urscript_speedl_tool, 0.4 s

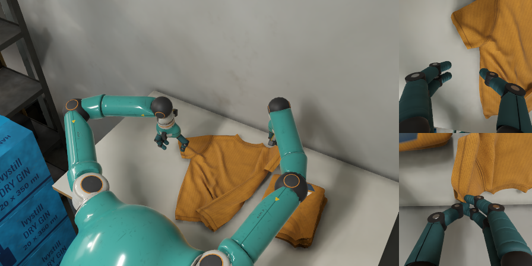R 246 1199 1171, 15 95 27, -87 0 49, 0, tips 0 -1 144, 12 6 147, -12 -3 145. L -155 1213 1182, 7 98 18, 93 0 -36, 52, tips 0 35 145, 12 -34 146, -12 -34 146. Camera 1327, -3 70 72, 100 5 0

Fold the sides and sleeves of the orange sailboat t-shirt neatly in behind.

speedl(in_tool([0.018, -0.072, 0.062, 0.01, 0.06, -0.01]), a=5) # right
rq_move(255) # right
set_thumb([0.000, 0.000, 0.000]) # right
set_index([0.000, 0.000, 0.000]) # right
set_middle([0.000, 0.000, 0.000]) # right
speedl(in_tool([0.110, -0.042, 0.048, 0.06, 0.03, -0.16]), a=5) # left
rq_move(150) # left
set_thumb([0.000, 0.000, 0.000]) # left
set_index([0.000, 0.000, 0.000]) # left
set_middle([0.000, 0.000, 0.000]) # left
